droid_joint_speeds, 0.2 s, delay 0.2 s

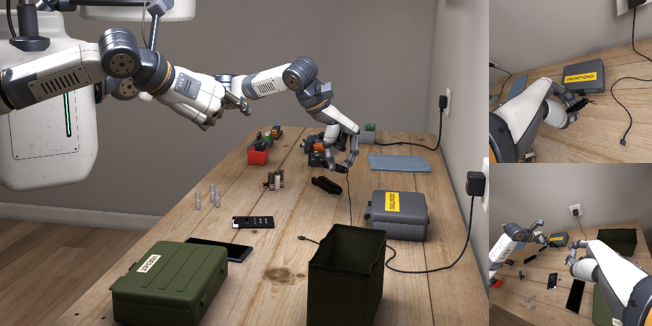R joints 91 2 -71 68 -67 59 -139, 400 222 309, -64 53 -56, 71 68 -16, 0, tips 33 78 94, 29 110 121, 5 40 64, -10 38 59, -22 37 54. L joints -22 76 39 94 48 -91 68, 350 569 145, 4 -10 -99, -24 -97 8, 11, tips 16 -32 124, 24 -57 126, 6 -58 125, -10 -43 56, -22 -42 51. Torso joints 535. Camera 1313 -270 504, -82 50 -27, 52 85 0

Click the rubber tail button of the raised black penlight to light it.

[0.00, 0.00, 0.00, 0.00, 0.00, 0.00, 0.00, 1.00, 0.000, 0.000, 0.000, 0.000, 0.000, 0.000, 0.000, 0.000, 0.000, 0.000, 0.000, 0.000, 0.000, 0.000, 0.000, -0.11, -0.27, -0.29, -0.15, -0.42, 0.33, 0.21, 0.99, 0.000, 0.000, 0.000, 0.000, 0.000, 0.000, 0.000, 0.000, 0.000, 0.000, 0.000, 0.000, 0.000, 0.000, 0.000, 0.000]
